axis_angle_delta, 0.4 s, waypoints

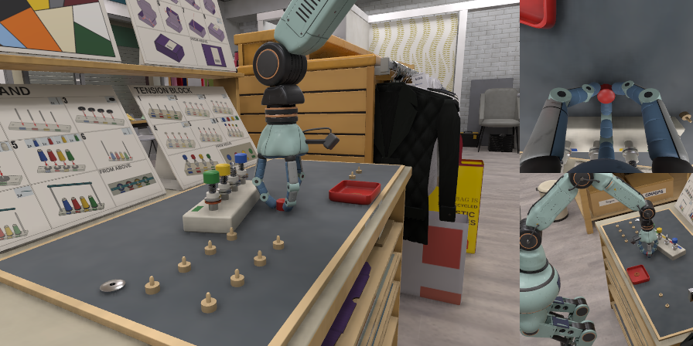R 508 -78 25, 0 0 -100, 23 97 0, 22, tips 0 -19 146, 16 9 146, -17 10 146. Base. Camera 228 502 221, 48 -85 -21, -87 -49 -4

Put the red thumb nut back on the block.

position: 0.1 0.0 1.4; rotation: 0.52 -0.47 0.72 0.6; gripper: 0.7; thumb: 0.0 0.5 -0.2; index: -0.7 -0.4 -0.4; middle: 0.7 -0.4 -0.3
base: 0.0 0.0 0.0
